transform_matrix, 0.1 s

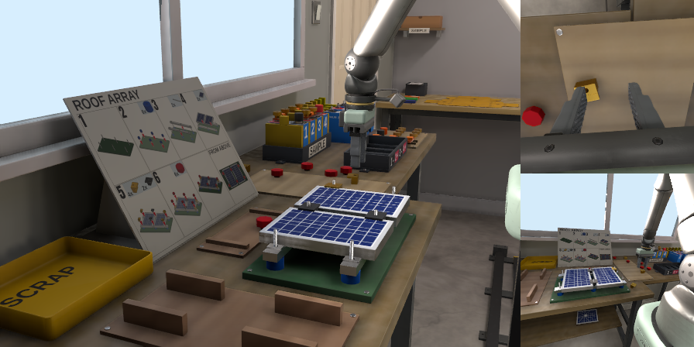R -136 -433 891, 0 0 -100, 100 3 0, 46. Base. Camera 1119 -126 1197, -88 -39 -26, -40 91 -1
matrix: -0.025 1.000 0.004 -0.136 1.000 0.025 0.002 -0.433 0.002 0.004 -1.000 0.891; gripper: 0.046
base: 0.000 0.000 0.000

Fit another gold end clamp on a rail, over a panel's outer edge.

matrix: -0.155 0.988 -0.002 -0.163 0.988 0.155 -0.002 -0.441 -0.002 -0.002 -1.000 0.880
